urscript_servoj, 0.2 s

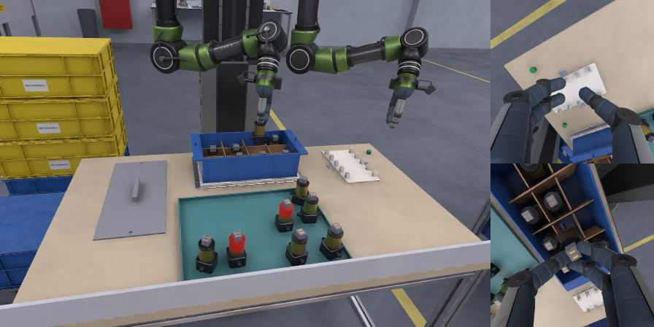R joints -61 -7 118 -36 -104 -108, 282 41 188, -9 1 -100, -92 37 8, 1, tips 0 -11 144, 12 14 147, -12 1 144. L joints 54 -5 115 41 -103 107, 341 460 190, 0 0 -100, 85 -53 0, 17, tips 0 18 146, 12 -17 147, -12 -16 146. Torso joints 844. Base. Camera 1145 -202 561, -83 19 -52, 19 98 5
servoj([-1.0731, -0.1252, 2.0630, -0.6337, -1.8190, -1.8891]) # right
rq_move(252) # right
set_thumb([0.000, -0.011, 0.144]) # right
set_index([0.012, 0.014, 0.147]) # right
set_middle([-0.012, 0.001, 0.144]) # right
servoj([0.9414, -0.0837, 2.0132, 0.7145, -1.7938, 1.8599]) # left
rq_move(220) # left
set_thumb([0.000, 0.018, 0.146]) # left
set_index([0.012, -0.017, 0.147]) # left
set_middle([-0.012, -0.016, 0.146]) # left
set_torso([0.844])
set_base([0.000, 0.000, 0.0000])

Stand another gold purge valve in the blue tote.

servoj([-1.0679, -0.1409, 1.9805, -0.6118, -1.7520, -1.8098]) # right
rq_move(255) # right
set_thumb([0.000, 0.003, 0.137]) # right
set_index([0.012, -0.005, 0.138]) # right
set_middle([-0.012, -0.003, 0.142]) # right
rq_move(221) # left
set_base([0.000, 0.000, -0.0002])
